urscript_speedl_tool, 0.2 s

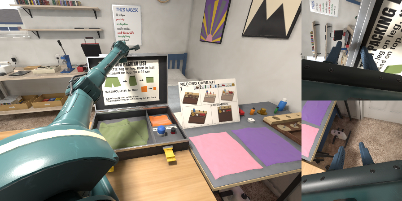R 473 267 -11, 50 74 44, 64 2 -77, 36. L -177 132 865, -17 26 95, 5 97 -25, 48. Base. Head 50 28. Camera 1338, 0 47 88, 100 0 0

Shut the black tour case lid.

speedl(in_tool([0.000, 0.000, 0.000, 0.00, 0.00, 0.00]), a=5) # right
rq_move(172) # right
speedl(in_tool([0.003, 0.001, 0.028, 0.00, 0.00, 0.00]), a=5) # left
rq_move(143) # left
set_base([0.000, 0.000, 0.00])
set_head([0.00, 0.00])
